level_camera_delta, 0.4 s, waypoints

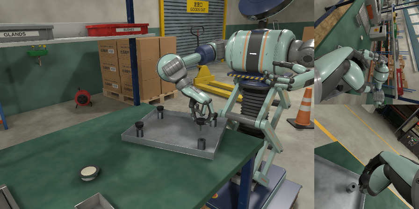R 153 330 748, 2 100 -2, 84 -3 -54, 30, tips 15 24 124, 24 68 125, 6 69 125, -10 43 56. L 393 149 745, -68 -26 69, 70 -51 49, 43, tips 15 -18 124, 24 -76 126, 6 -76 126, -10 -40 66. Camera 459, -1 33 94, 100 4 0

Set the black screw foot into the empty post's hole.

R500507500501499503486t502520494i499490498m500490497r500500500 L500499500499499499500t500500500i500500500m500499500r500500500
